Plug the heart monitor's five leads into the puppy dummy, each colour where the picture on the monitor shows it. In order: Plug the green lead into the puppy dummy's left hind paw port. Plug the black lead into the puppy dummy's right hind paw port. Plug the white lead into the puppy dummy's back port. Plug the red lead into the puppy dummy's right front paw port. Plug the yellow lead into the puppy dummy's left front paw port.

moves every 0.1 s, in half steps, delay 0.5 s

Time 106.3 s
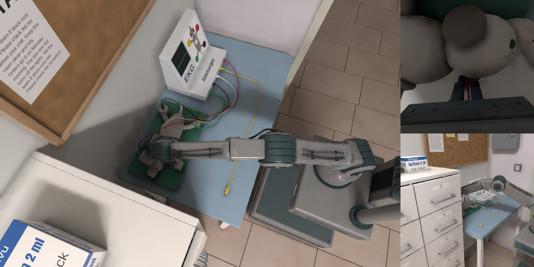C568 R433744328443577529455500411011e550673302

R517478492498502499500
R526468486492506498500
R540460482485510494506
R553456479477516492500
R567462474470522488500
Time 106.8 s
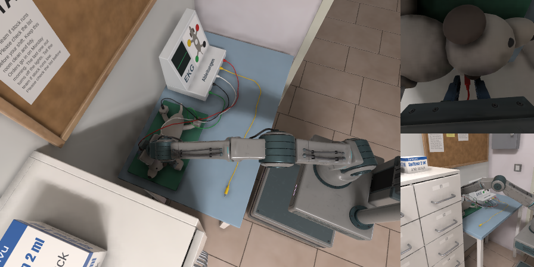C568 R433743328443577529455500411028e550672302

R576470471465526484500
R581478470461528483500
R583484468459528485500
R585492467457530484500
R585500467457530482500
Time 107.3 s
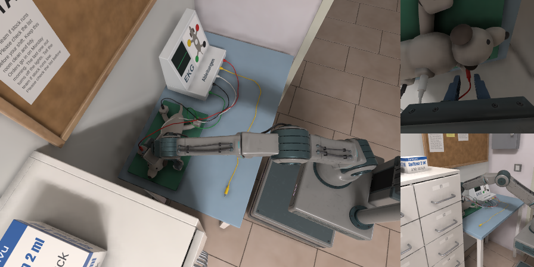C568 R443734323448582524447491416028e556663302

R585506469457530482500
R585510469459530483500
R587514469459528483500
R585516469457528484500
R582520470457530484500
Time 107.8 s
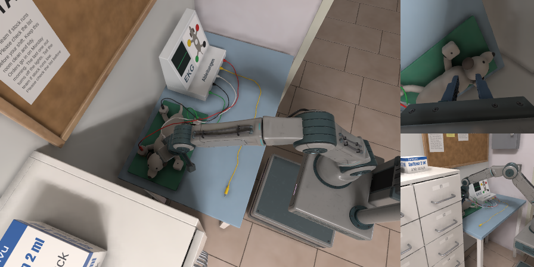C568 R464730315464593503426473438034e568650306

R582522470459530483500
R581526470459528483500
R581528470459528485500
R580530472457530484500
R579532469457530482500e516492517
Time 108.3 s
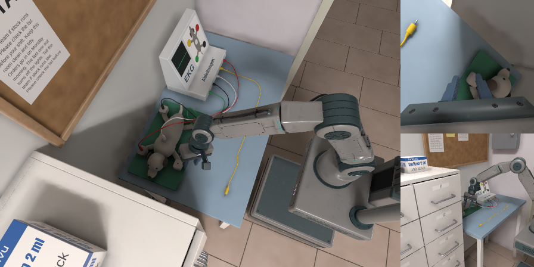C568 R486733306475594475410468471034e579641312

R572534472459528483500
R563534473462526486500
R549530480466524487500
R536526483472520488500
R523522485477514492500
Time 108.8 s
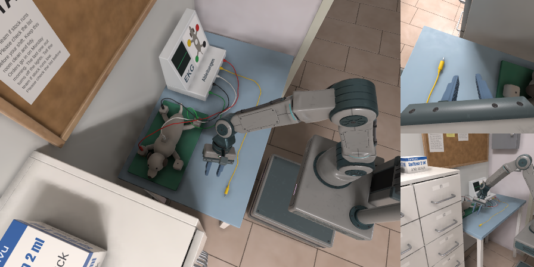C568 R507739299478582448403478507034e587637319

R513516491485510496500
R505510495
R503504497499502498500
hold
hold
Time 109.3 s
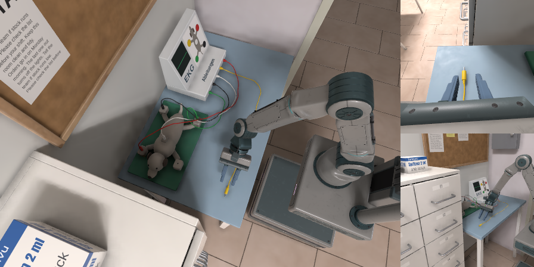C568 R520747293473567430405495532034e587637323

R499500502
hold
hold
R499502502
hold
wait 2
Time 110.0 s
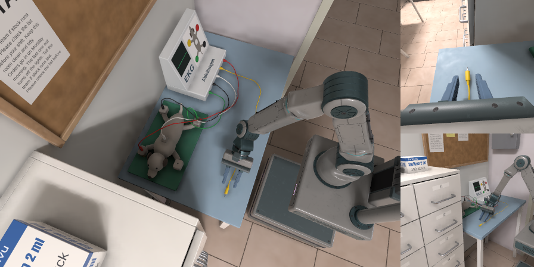C568 R521749292472564428406499535034e585638325

R498508493
R495516486
R493522480
R494524478
R493522481
R495520486
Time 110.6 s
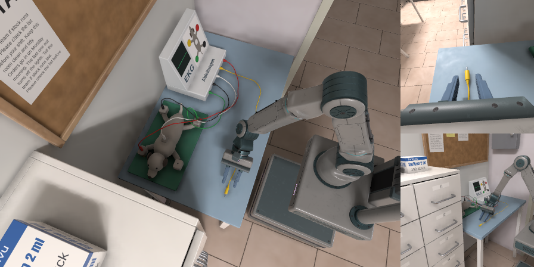C568 R521749292472564428406499535034e585639325

R497516495
R501510498
R500504500
R500504500
R500504500500500500466
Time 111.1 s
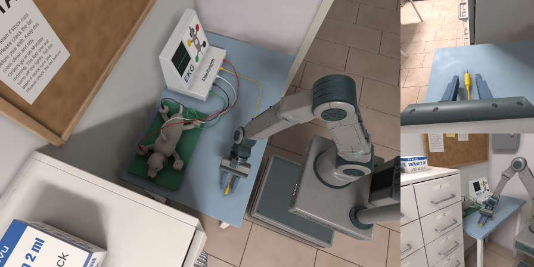C568 R519755287472564428406499535034e580641325

hold
R500504500500500500500
hold
hold
hold
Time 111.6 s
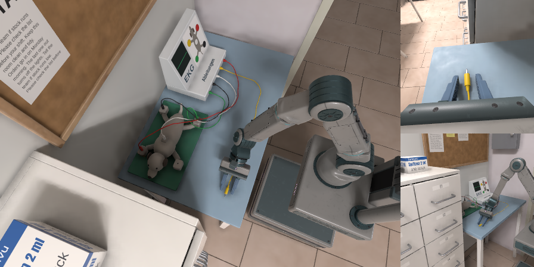C568 R519756287472563428406499535034e578643326

R499496504502498501500
R498486508505496503500
R491476510511490507500
R486470515518484511500
R474468520525478513500
R467466522529474516500
R460468525534470519500
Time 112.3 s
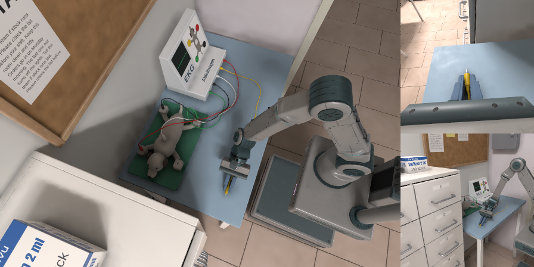C568 R519756287472564428406498534011e579643326

R455472527536468522500
R453472527537466522500
R453474527537466522500
R454476525539468523500
R454478525537468522500
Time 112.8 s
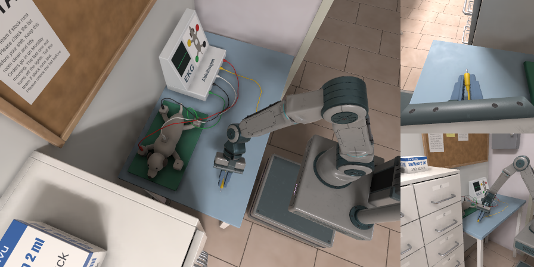C568 R513748292477574437403482515011e584639322

R453480523538466521500
R453482523538466521500
R453484523539468523500
R455484521537468522500
R455486521537466522500
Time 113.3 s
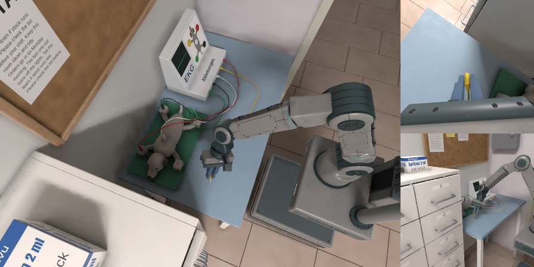C568 R502742299476588458410464477011e586637316

R455486521537466522500
R457488522537466522500
R457490522537468522500
R456494519539468523500
R458496518539468523500
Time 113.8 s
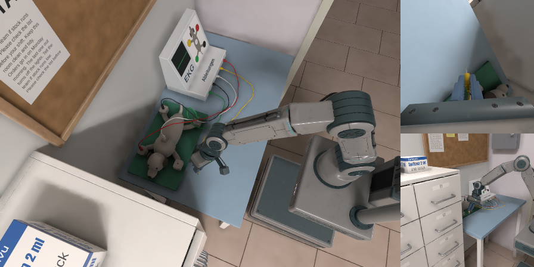C568 R490737304467592481430462440011e584638312

R462498517536468520500
R469502515534470519500
R476506512529474516500
R484506506523480514500
R490506506516486510500
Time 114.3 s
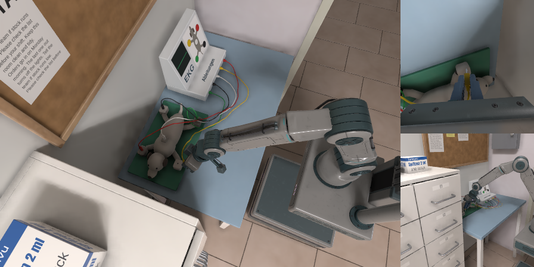C568 R478735310451587500459477412011e582639308

R496506501511492507500
hold
hold
hold
R499508502500498500500
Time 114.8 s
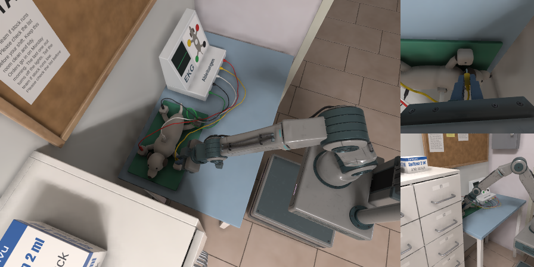C568 R471736313438578509483497402011e580641304

R499514502
R499518502
R501516498
R501514498
R500512500
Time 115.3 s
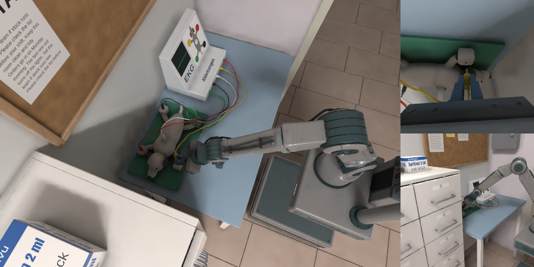C568 R471737313436576510485500401011e580641302

R502510501
R502512501
R500516500
R500522500
R499528502
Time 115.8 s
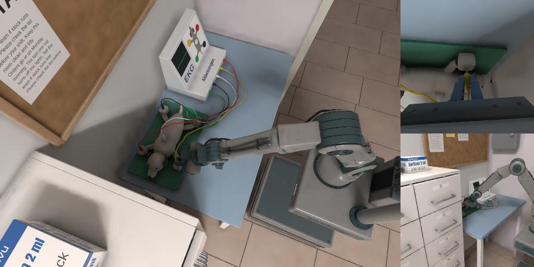C568 R471741313436576509486500401011e578642302

R500528500
R500532500
R500534500
R500528500
hold
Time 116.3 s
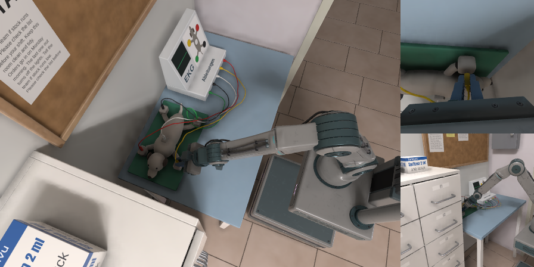C568 R471743313435575510486500401011e576643302

R500516500
R502508501
R502502501
R500498500
hold
